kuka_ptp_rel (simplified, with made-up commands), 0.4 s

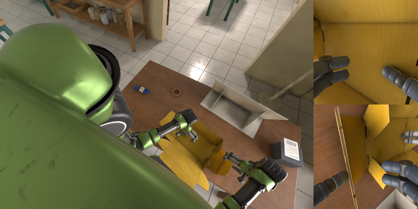R joints 8 -6 108 -3 -101 -98, 415 -186 870, 0 61 -79, 0 79 61, 47, tips 0 -33 130, 12 31 131, -12 31 131. L joints -18 -7 98 -4 -92 -77, 394 46 803, -5 -58 -82, 6 81 -58, 47, tips 0 33 130, 12 -31 131, -12 -32 130. Torso joints 692. Base. Camera 76 44 1680, 35 34 -87, 70 -72 0

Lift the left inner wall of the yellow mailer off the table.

R: PTP_REL {A1 -12.38, A2 0.73, A3 2.91, A4 2.86, A5 -3.18, A6 13.07}
R: GRIP(46.2)
L: GRIP(60.8)
